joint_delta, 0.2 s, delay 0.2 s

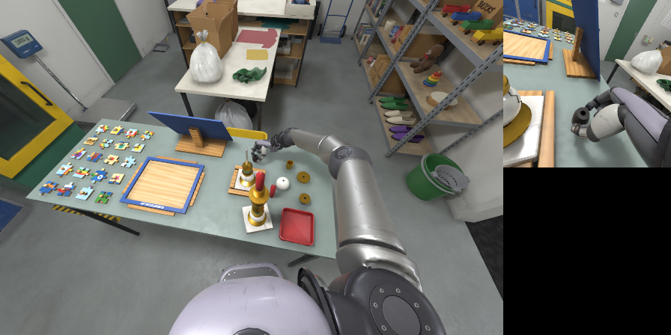R joints 83 25 52 48 -4 -41 -51, 596 -69 40, -29 41 -86, 82 58 0, 14, tips 12 20 105, 13 55 106, 6 37 55, -9 35 49. Torso joints 819. Base. Head -5 57. Camera 122 -8 679, 55 -5 -84, -9 -100 0

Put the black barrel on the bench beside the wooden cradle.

R465482509455507494482486t502508498i501491498m500500501r500501499 B500500500 E501499
